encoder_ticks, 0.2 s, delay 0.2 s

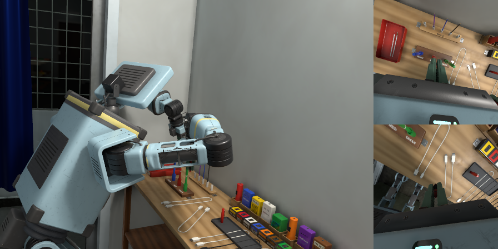R joints 134 43 -89 117 -75 95 -144, 433 -170 201, 0 0 -100, 62 -78 0, 9. L joints 148 18 -104 100 96 -77 78, 527 35 229, 34 0 -94, -5 -100 -2, 3. Torso joints 376. Base. Camera -399 -1254 678, 58 79 -21, 82 -57 9
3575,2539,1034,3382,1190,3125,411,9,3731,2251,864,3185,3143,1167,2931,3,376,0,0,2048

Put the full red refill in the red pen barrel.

3575,2539,1034,3382,1190,3125,411,0,3707,2244,851,3191,3115,1184,2949,0,376,0,0,2048
